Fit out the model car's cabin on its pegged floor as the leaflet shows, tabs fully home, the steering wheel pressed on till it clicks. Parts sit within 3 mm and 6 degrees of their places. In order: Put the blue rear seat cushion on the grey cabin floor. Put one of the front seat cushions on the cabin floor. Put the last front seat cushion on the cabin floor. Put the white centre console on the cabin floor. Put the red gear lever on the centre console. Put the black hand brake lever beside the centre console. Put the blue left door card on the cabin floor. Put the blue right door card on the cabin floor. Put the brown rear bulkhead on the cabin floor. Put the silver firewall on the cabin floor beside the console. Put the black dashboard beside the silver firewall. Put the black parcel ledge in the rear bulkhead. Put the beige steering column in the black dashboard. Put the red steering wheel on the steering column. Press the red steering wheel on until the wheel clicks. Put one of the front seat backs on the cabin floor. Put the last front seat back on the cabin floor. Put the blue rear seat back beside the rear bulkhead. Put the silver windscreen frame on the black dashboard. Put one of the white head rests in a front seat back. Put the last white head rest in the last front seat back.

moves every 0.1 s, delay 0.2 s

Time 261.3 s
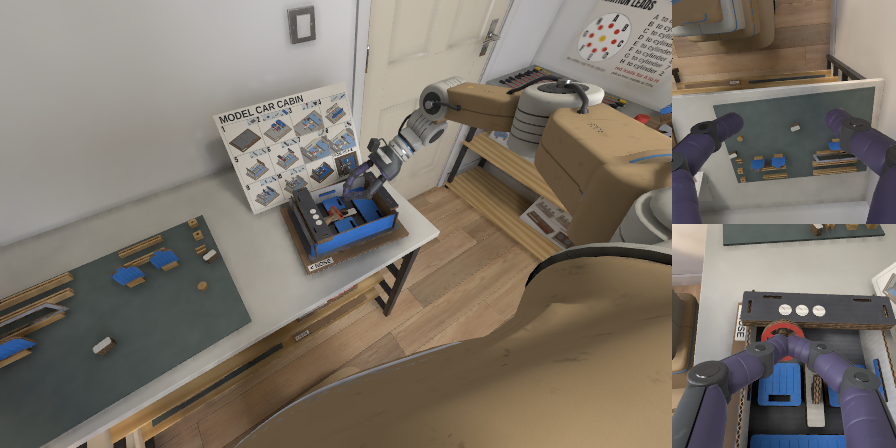C552 R513620369427562470461499592000t500497645i500507646e583553339 L419538230500600500412500452060t500539646i500462646e412477173 E469552

B509509529
Ri500498499 B513512541
B516515552
B518517561
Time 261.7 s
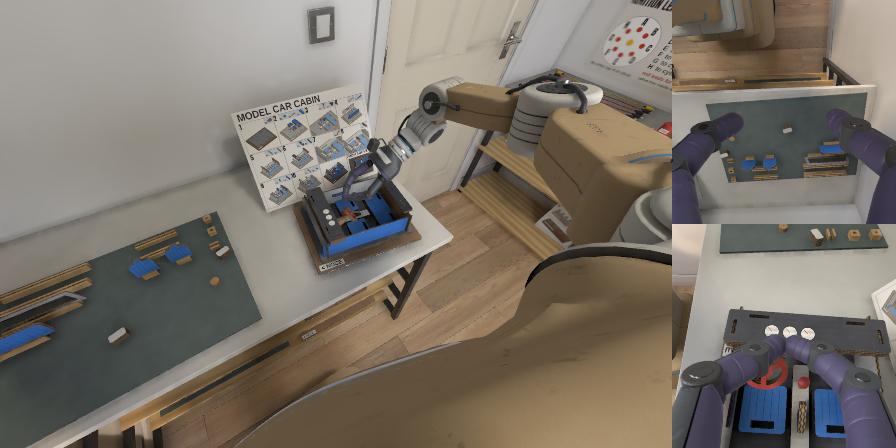C552 R513620369427562470461499592000t500494645i500507646e584553338 L419538230500600500412500452060t500539646i500462646e411477174 E469552

B520519567
B522521572
Ri500497499 B523522576
B522523577
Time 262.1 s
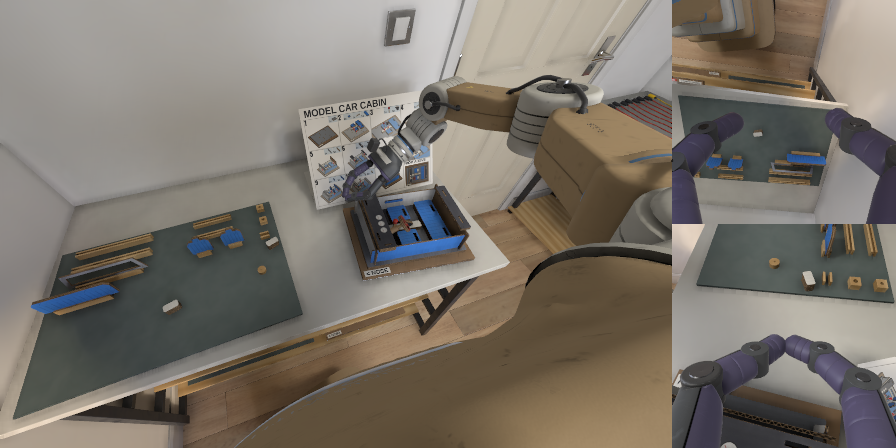C552 R513620368427562470461499592000t500494645i500508646e587553336 L419537230500600500412500452060t500539646i500462646e412477175 E469552

B522523577
B521521570
B520519565
B518517558
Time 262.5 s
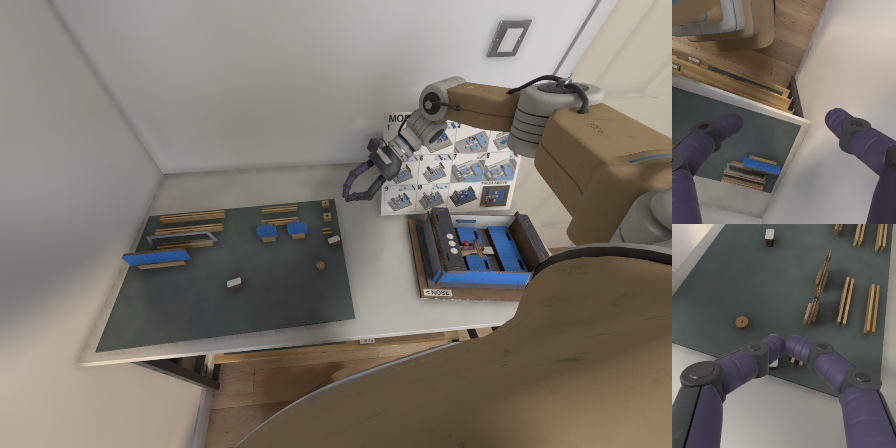C552 R514620368427562470461499592000t500494645i500507646e587553336 L420538230500600500412500452060t500539646i500462646e413477174 E469552

Rt500502499 B515514549
B511511538
B507507526
B504503513
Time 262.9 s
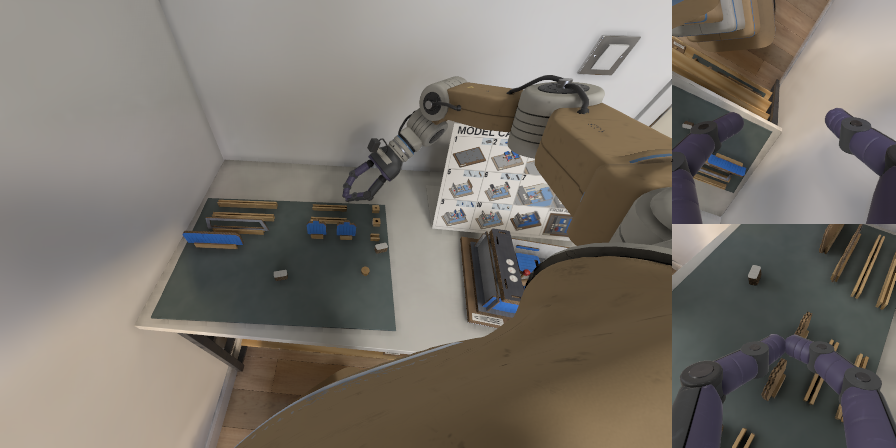C552 R514620368428562470461499592000t500494645i500507646e586553338 L420538230500600500412500452060t500539646i500462646e413477173 E469552

Ri500497499
hold
hold
Rt500503500
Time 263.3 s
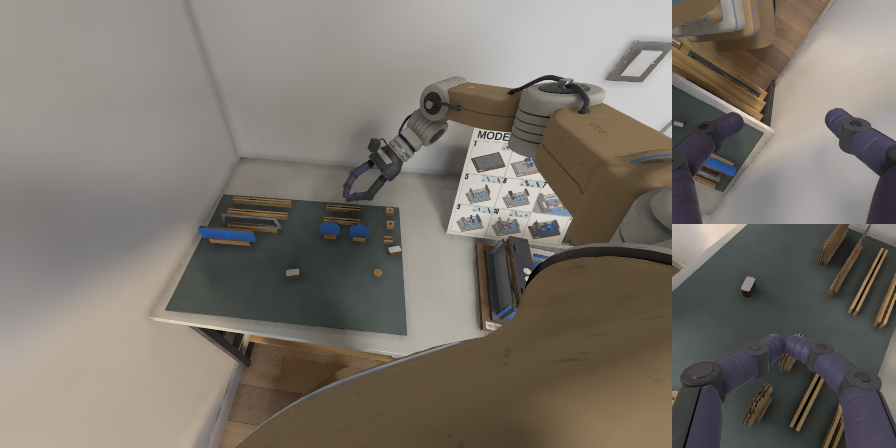C552 R514620368427562470461499592000t500494645i500507646e583553339 L420538230500600500412500452060t500539646i500462646e412477172 E469552

hold
hold
Rt500502499
hold
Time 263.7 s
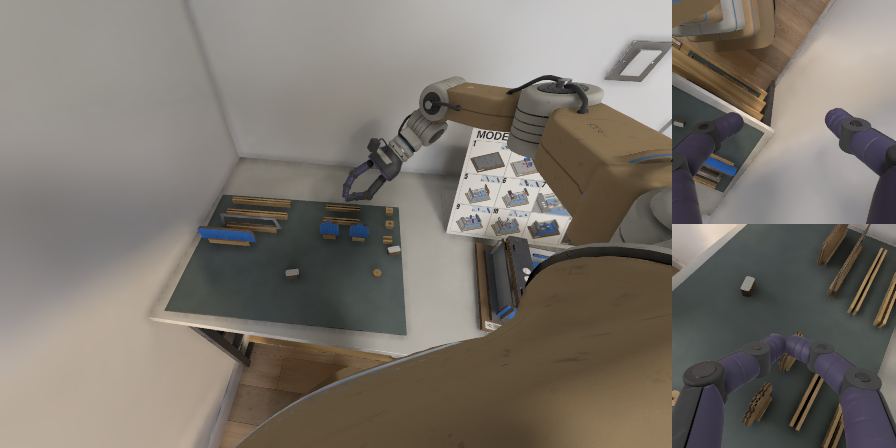C552 R513620369427562470461499592000t500494645i500508646e583553339 L419538230500600500412500452060t500539646i500462646e412477173 E469552

hold
R500498498501499500500
R498499498506495500500t500500499i500498499
R497500498513490500500t500492500i500506500
R495501498521483499500t500485501i500513501
R494501498527477499500t500485501i500514501
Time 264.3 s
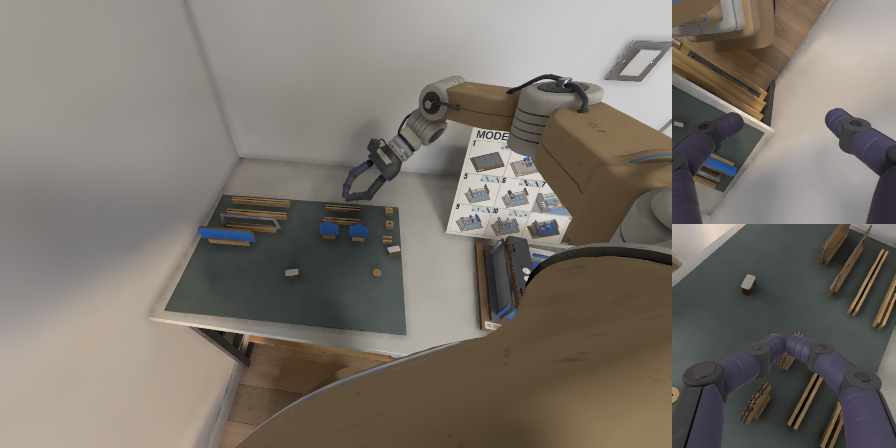C552 R513620368428563470458495591000t500494645i500508646e582552339 L419538230500600500412500452060t500539646i500462646e412477173 E469552

R493502497529473498500t500491501i500510501
R493502497529472497500t500497500i500504500
R492502497528469497500
R492502497526468496500
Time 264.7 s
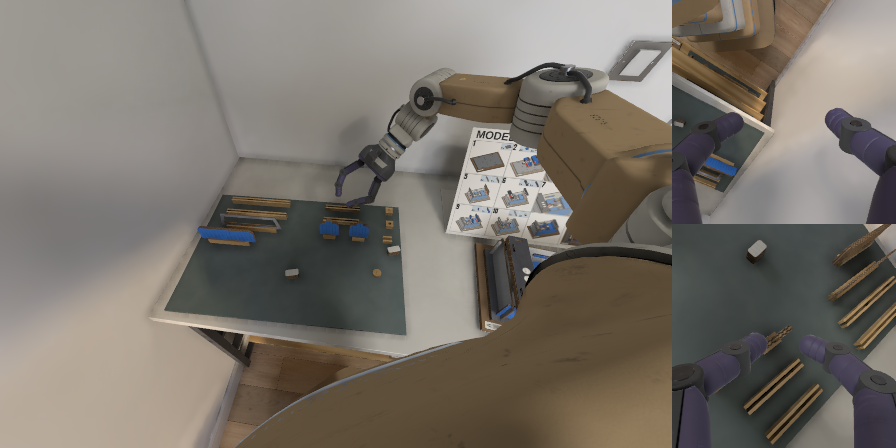C552 R511622368439575474432467565025t500479646i500520647e581548340 L419538230500600500412500452060t500539646i500462646e412477173 E469552

R492503498524467495500
R492503498523466495500t500501500i500499500
R493502498521466495500
R493502497520465494500
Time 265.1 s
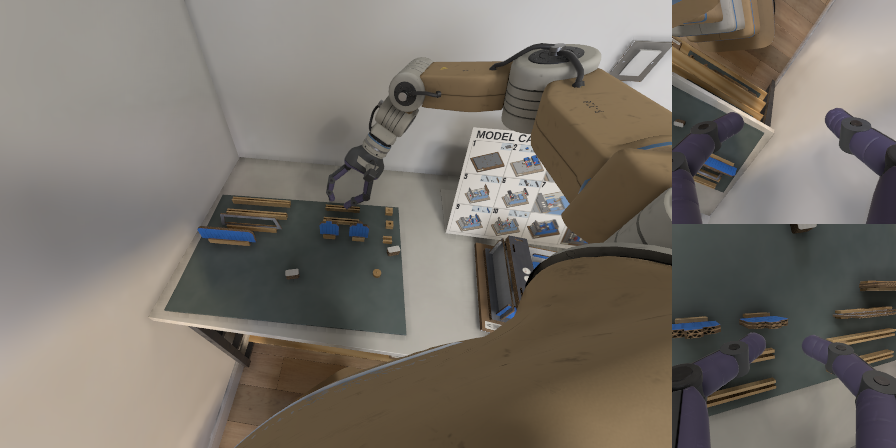C552 R508624368454587481411455509026t500478646i500521647e575543342 L419538230500600500412500452060t500539646i500462646e412477173 E469552

R493503497518464492500e468484501
R493503497517463492500
R492503498515462491500
R493504497513462490500
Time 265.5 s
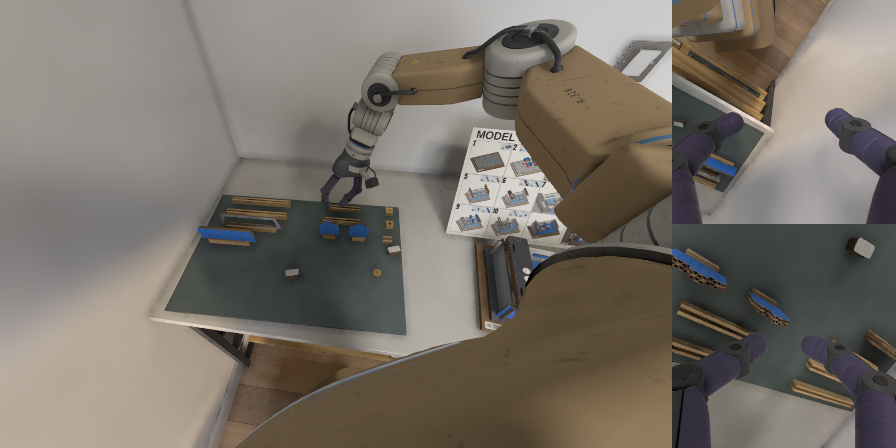C552 R505626367471595488419469451024t500479646i500520647e565537343 L420538230500600500412500452060t500539646i500462646e412477173 E469552

R493503498511462490500
R493504498509465490500
R495510498506472492500e471510493
R497517498504479494500e478517494
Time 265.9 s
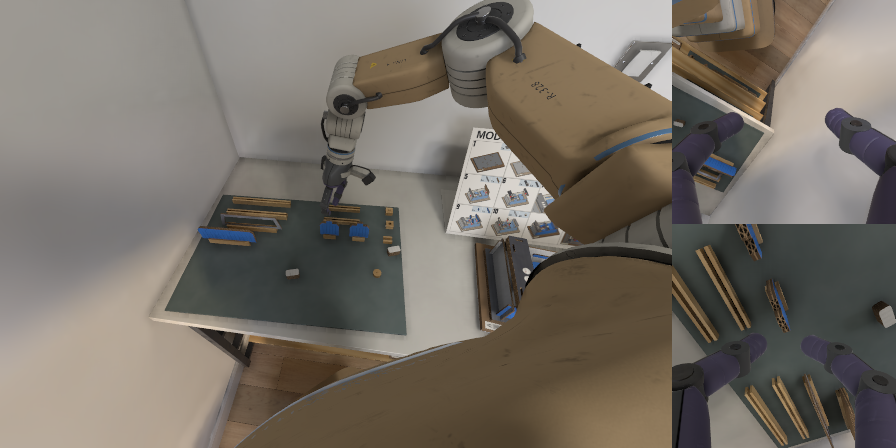C552 R503628367490599495459492409024t500479646i500520647e550532342 L420538230500600500412500452060t500539646i500462646e412477173 E469552

R499518498502489496500e483517496
R500512499
R501506499
hold
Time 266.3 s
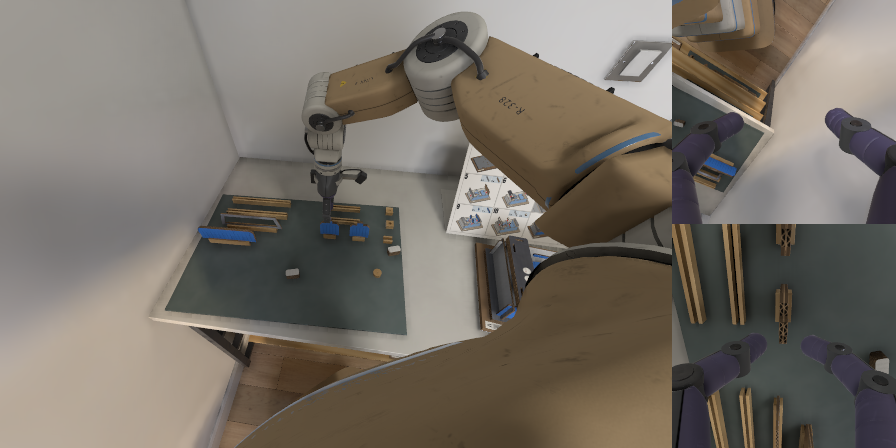C552 R501635367500600500489500401024t500479646i500520647e540537340 L420538230500600500412500452060t500539646i500462646e413477173 E469552

hold
hold
R501506499
R501513499500499501500
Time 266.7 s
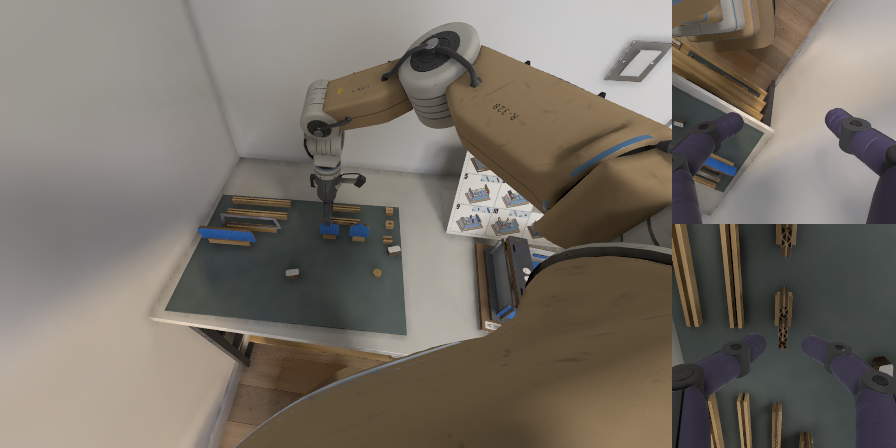C552 R501637367500600500489500401024t500479646i500520647e540539339 L420538230500600500412500452060t500539646i500462646e413477173 E469552

R501513499
R501511499
R501505499
hold
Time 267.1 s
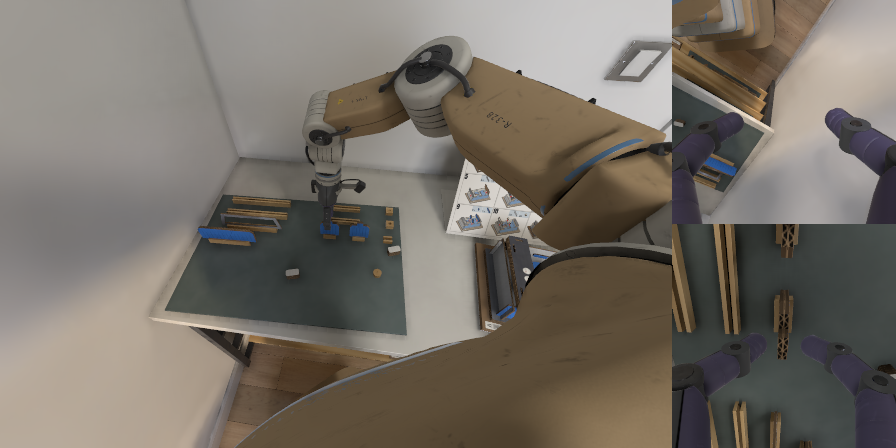C552 R501642367500600500490500401024t500479646i500520647e539542339 L420538230500600500412500452060t500539646i500462646e413477173 E469552

R501499499
hold
Rt500505500i500494500
hold
Rt500505500i500494500
Rt500505500i500494499
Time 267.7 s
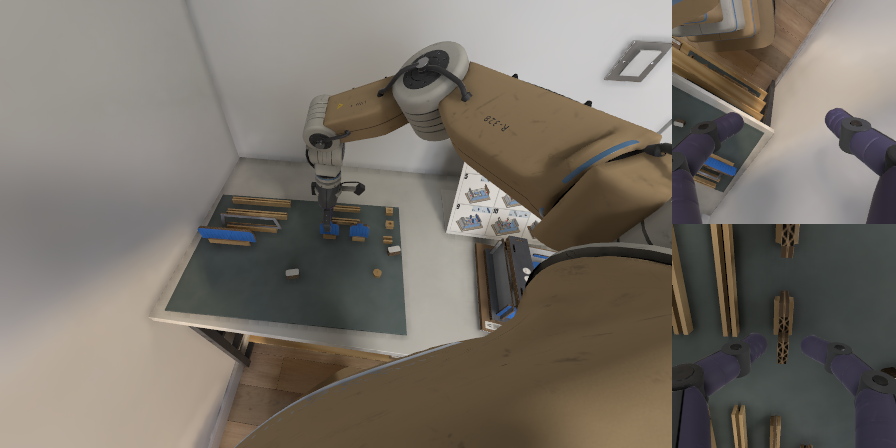C552 R501643367500600500490500401023t500480646i500519647e539543339 L420538230500600500412500452060t500539646i500462646e413477173 E469552

Rt500505500i500494500
Rt500505500i500495500
Rt500505500i500495500
Rt500501500i500497499
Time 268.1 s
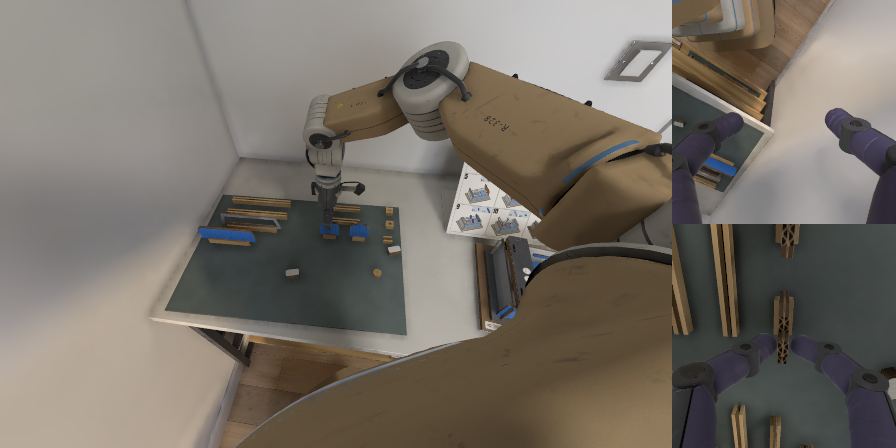C552 R501643367500600500490500401008t500487646i500512647e539543339 L420538230500600500412500452060t500539646i500462646e413477173 E469552

Rt500504498i500493496
Rt500506497i500489495
R501497499i500490496
R501487499t500507497i500490496
